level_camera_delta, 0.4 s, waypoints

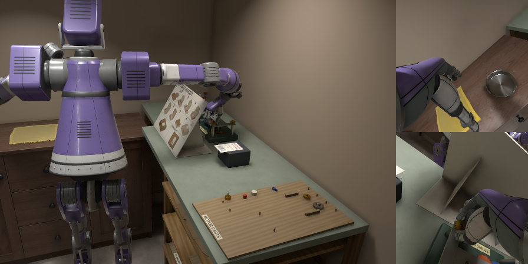R 106 618 1569, 0 100 -1, -94 0 -33, 19, tips 14 31 124, 24 65 125, 6 64 125, -10 40 61. L -672 480 1653, 0 100 0, 18 0 -98, 96, tips 15 12 123, 21 -106 124, 4 -106 125, -13 -107 122. Base. Camera 725, 2 39 92, 100 -4 0

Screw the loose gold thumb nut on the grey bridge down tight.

R500500498501603500485t502513496i498492498m500494497r500501495 L500500500
